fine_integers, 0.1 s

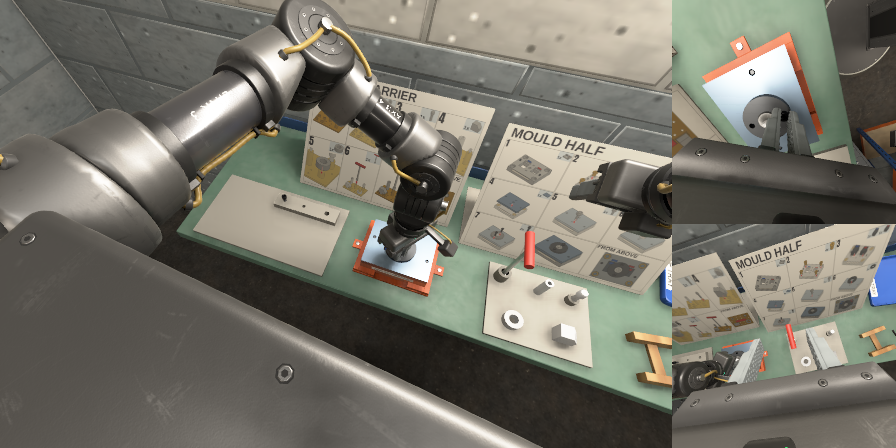R 510 -200 364, 57 3 -82, 6 -100 0, 60. L 470 37 75, 0 0 -100, -85 53 0, 11. Base. Head 25 58. Camera 112 28 730, 48 22 -85, 42 -91 0
51008,-20045,36365,-29784,-823,-9373,5981,47024,3663,7500,15155,-27484,29,1065,0,0,0,4321,10174

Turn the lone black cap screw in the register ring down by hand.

51034,-20017,36387,-29786,-824,-9374,5981,47000,3742,7385,8714,-30146,16,2065,15,0,-1,4300,10167
